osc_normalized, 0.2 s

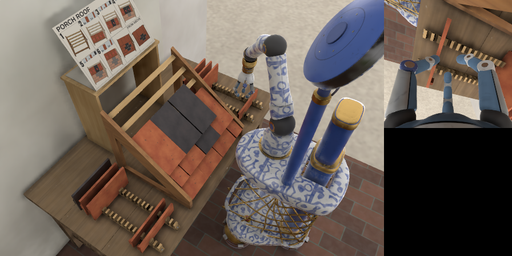R 357 -255 854, -1 15 -99, 98 -17 -4, 40, tips 0 -28 147, 24 14 147, -24 14 147. Base. Camera -112 1006 2173, 34 -53 -78, -85 -53 -1

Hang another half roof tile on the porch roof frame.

[-0.059, 0.019, -0.072, -0.122, -0.024, 0.127, 0.45, 0.000, 0.000, 0.000, 0.000, 0.000, 0.000, 0.000, 0.000, 0.000, 0.000, 0.000, 0.000]
